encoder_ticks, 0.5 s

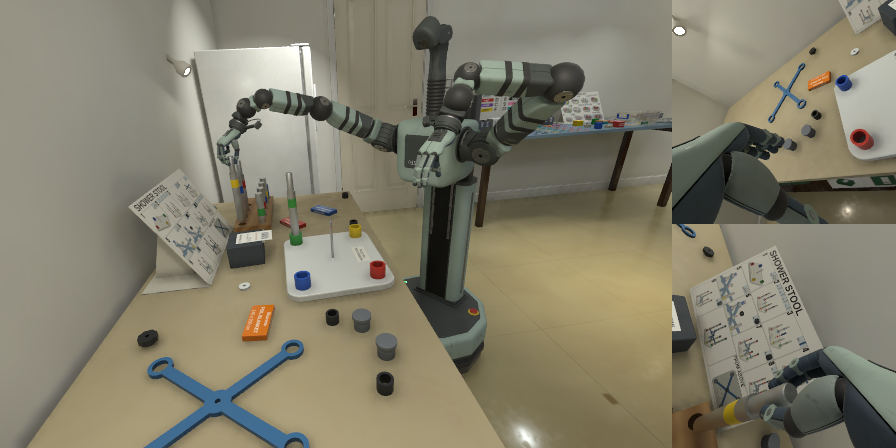R joints 126 30 28 32 46 -45 -63, 649 -465 282, -1 0 -100, 99 -11 -1, 14, tips 13 25 104, 20 51 105, 6 52 105, -9 34 50. L joints 154 47 57 116 71 -11 -25, 473 234 294, 0 0 -100, -100 0 0, 81, tips 13 10 103, 18 -89 104, 3 -89 105, -11 -90 102. Torso joints 594. Base. Camera 1181 650 521, -62 -67 -40, -72 70 -5
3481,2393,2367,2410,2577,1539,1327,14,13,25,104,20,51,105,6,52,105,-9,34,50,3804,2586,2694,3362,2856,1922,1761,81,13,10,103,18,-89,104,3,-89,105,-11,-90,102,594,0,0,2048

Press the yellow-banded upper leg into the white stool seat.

3554,2294,2195,2306,2519,1277,1363,1,14,40,100,19,43,103,5,45,102,-9,36,47,3804,2586,2695,3363,2856,1922,1761,81,13,10,103,18,-89,104,3,-89,105,-11,-90,102,594,0,0,2048
